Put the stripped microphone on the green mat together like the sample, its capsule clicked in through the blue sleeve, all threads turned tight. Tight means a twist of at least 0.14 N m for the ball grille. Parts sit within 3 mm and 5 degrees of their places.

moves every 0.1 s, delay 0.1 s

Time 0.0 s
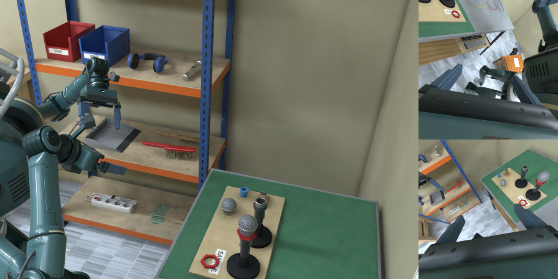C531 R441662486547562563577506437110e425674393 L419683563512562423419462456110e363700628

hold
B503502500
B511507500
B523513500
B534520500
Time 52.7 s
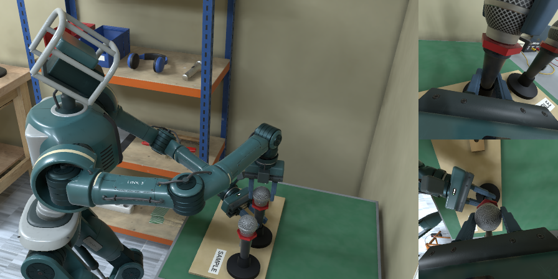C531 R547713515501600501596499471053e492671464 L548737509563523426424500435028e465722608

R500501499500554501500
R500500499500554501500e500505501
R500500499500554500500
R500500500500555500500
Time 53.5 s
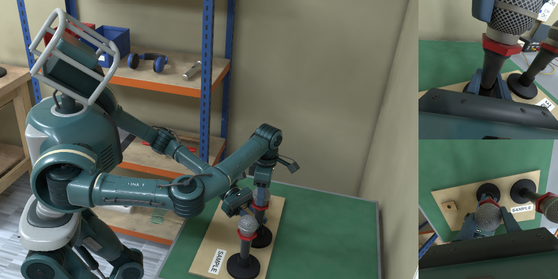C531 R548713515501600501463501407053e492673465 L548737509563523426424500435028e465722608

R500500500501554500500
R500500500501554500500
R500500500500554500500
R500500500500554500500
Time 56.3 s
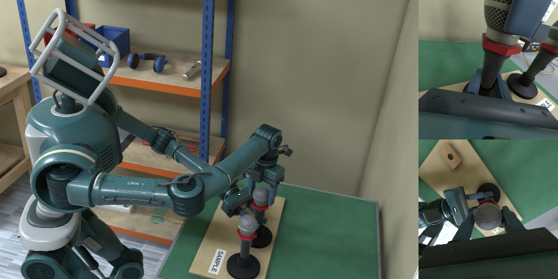C531 R547713514500600501584500446062e492672465 L548737509563523426424500435028e465722608

R501500500500449499500
R500500500500449500500
R500500500500450500500
R500500500500450500500
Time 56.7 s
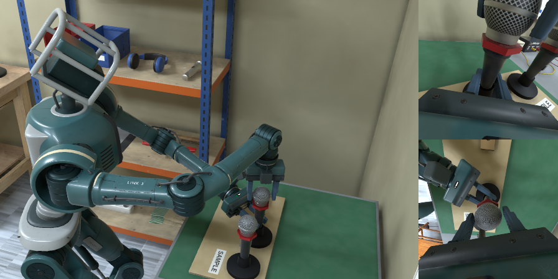C531 R547713514501600501598499520062e492671464 L548737509563523426424500435028e465722608

R500500500500450500500
R500500500500453500479
R500500500500471500500
R500500500500495500500
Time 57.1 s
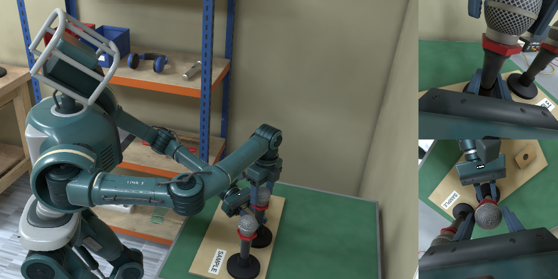C531 R548713515501600501562499578053e492671464 L548737509563523426424500435028e465722608

R500500500500521500500
R500501500500541500500
R500501500500550500500
R500501500500551500500
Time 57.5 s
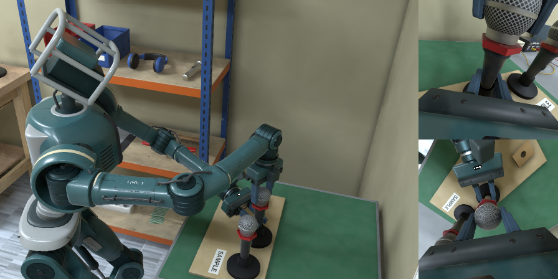C531 R548713515501600501587499549051e492671464 L548737509563523426424500435028e465722608

R500501500500551500500
R500501500500551501500
R500501500500551501500
R500501500500551500500
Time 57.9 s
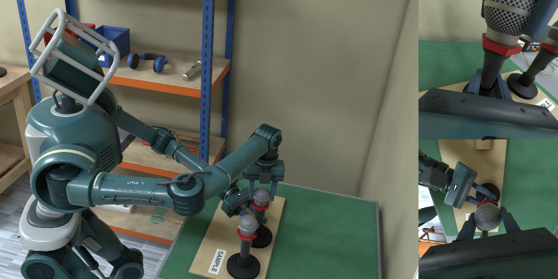C531 R548713515501600501596499473051e492671464 L548737509563523426424500435028e465722608

R500501500501551500500
R500501500501552501500
R500501500501551501500
R500501500501551501500e500504500
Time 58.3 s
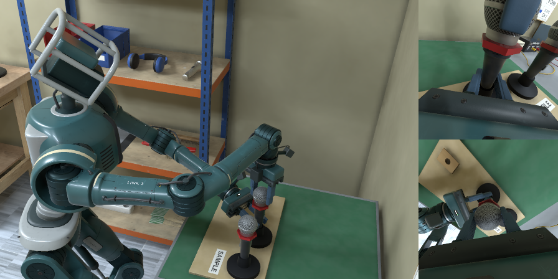C531 R547713515501600501550500414051e492672465 L548737509563523426424500435028e465722608

R500501500501552500500
R500501500501552500500
R500500500501550500500
R500500500501550500500
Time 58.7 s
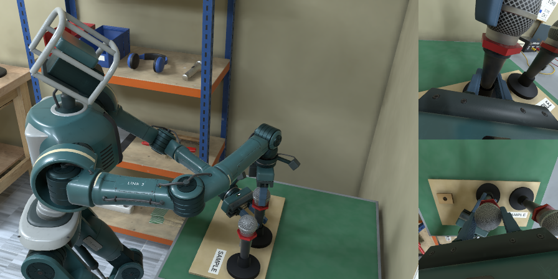C531 R547713515501600500475500403051e492673465 L548737509563523426424500435028e465722608

R500500500501552500500
R500500500502552500500
R500500500501551500500
R500500500501551500500
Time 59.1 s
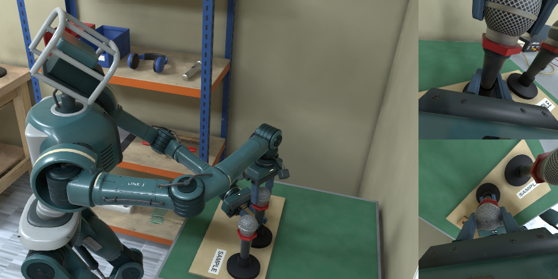C531 R547714515500600501414501449051e492673465 L548737509563523426424500435028e465722608

R500500500501552499500
R500500499500548499500
R500500500500530500500
R501500500
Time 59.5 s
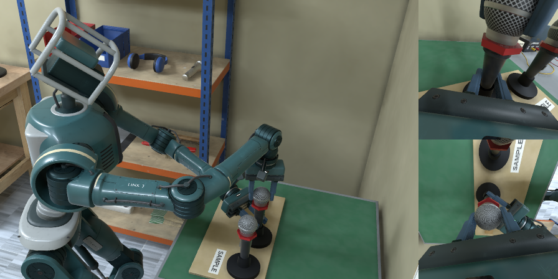C531 R547714514501600501401500515051e492674465 L548737509562523425423500436028e466721609

R500500500500504500500
hold
hold
R500500500500502500526 L501500500500498500530
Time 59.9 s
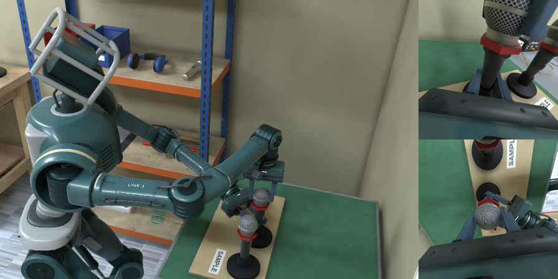C531 R547714515501600501402500519051e492674465 L548737509562523425423500436028e466721609

hold
L501500500
hold
hold
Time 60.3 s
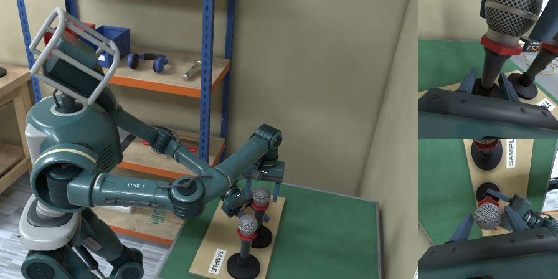C531 R547714514501600501402500521078e492674465 L548737509563523426424500435057e465722608

hold
R500498500
R500489500
R499478500 L499499501
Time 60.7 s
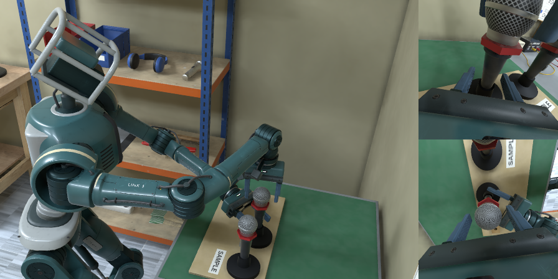C531 R547712514501600501402500521077e492673465 L548737509563523426424500435058e465722608

R491468498 L494497506
R481464495e495476485 L489494514
R469474491e490473470 L480490522
R462488489e486477463 L474486529
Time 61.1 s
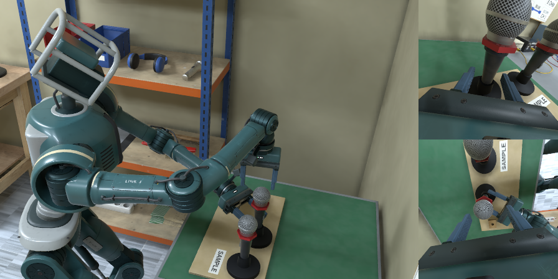C531 R540699512501600501402501521077e490664458 L543734515564523426424499435058e461725614

R467495491e487482470 L473486531
R478498494e491486483 L475488529
R489500498 L482491521
L489494512500501500500
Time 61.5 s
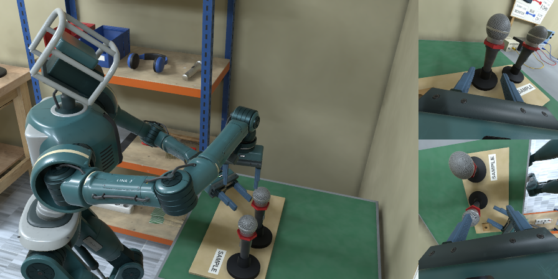C531 R529697510501600501402501521077e486658449 L533729527564523427424500434058e453725628

hold
L499499501
L500500500
hold
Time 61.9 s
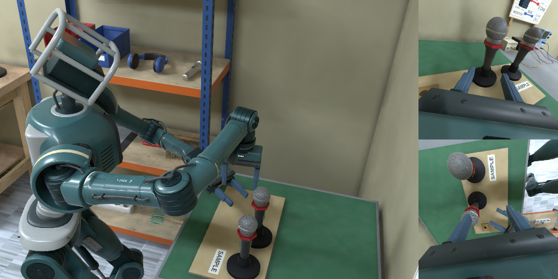C531 R529697510501600501402501521077e486658449 L531728528563523426424499435058e453724629

hold
hold
hold
hold
